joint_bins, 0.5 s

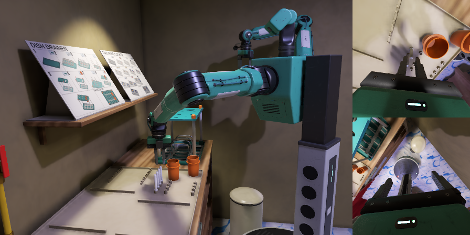R joints 162 37 -132 120 -39 79 -123, 399 -178 525, 0 0 -100, 0 -100 0, 110. L joints 70 95 -96 113 80 -66 -17, 379 553 117, 0 1 -100, -61 -79 0, 22. Torso joints 701. Base. Camera -530 1232 546, 74 -64 -19, -66 -75 -4

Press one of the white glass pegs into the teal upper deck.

128 128 128 128 128 128 128 255 120 122 122 121 124 142 130 50 128 128 128 128
